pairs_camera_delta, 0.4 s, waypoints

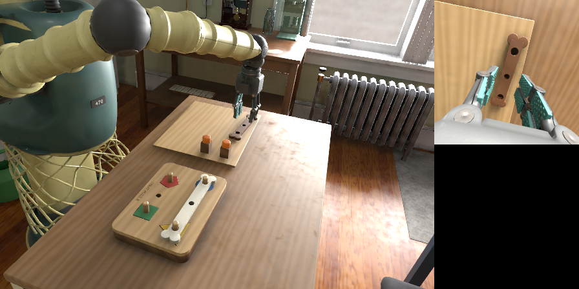R 101 -110 1133, -6 83 55, 89 29 -34, 46. Camera 597, 6 -83 -55

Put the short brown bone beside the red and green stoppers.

position x=-1 y=+30 z=+19
